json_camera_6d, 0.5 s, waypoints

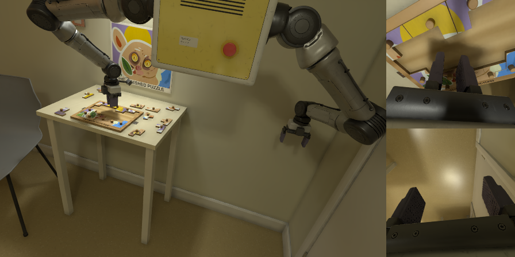R 484 61 1124, -14 86 49, 97 22 -11, 94. L -409 -129 1169, -14 86 49, 63 46 -63, 22. Base. Camera 1340, 14 -86 -49
{"right": {"position": [0.484, 0.061, 1.124], "rotation": [0.206, -0.457, 0.865, 0.969, 0.221, -0.113], "gripper": 0.094}, "left": {"position": [-0.409, -0.129, 1.169], "rotation": [0.762, -0.219, 0.609, 0.632, 0.456, -0.627], "gripper": 0.022}, "base": [0.000, 0.000, 0.000]}

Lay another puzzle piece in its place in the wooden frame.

{"right": {"position": [0.484, 0.061, 1.124], "rotation": [0.206, -0.458, 0.865, 0.969, 0.222, -0.113], "gripper": 0.094}, "left": {"position": [-0.315, -0.164, 1.273], "rotation": [0.327, -0.426, 0.844, 0.935, 0.278, -0.222], "gripper": 0.022}, "base": [0.000, 0.000, 0.000]}
